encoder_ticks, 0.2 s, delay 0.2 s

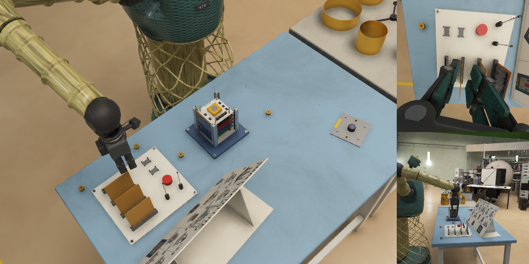R joints 154 58 15 103 -63 -71 -67, 669 -528 1050, 0 1 -100, 100 -5 0, 22. Torso joints 634. Base. Camera 1339 -562 2056, -53 22 -82, 49 87 -8
3802,2703,2219,3220,1329,1242,1281,22,634,0,0,2048

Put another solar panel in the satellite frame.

3779,2738,2223,3177,1299,1230,1097,22,635,0,0,2048
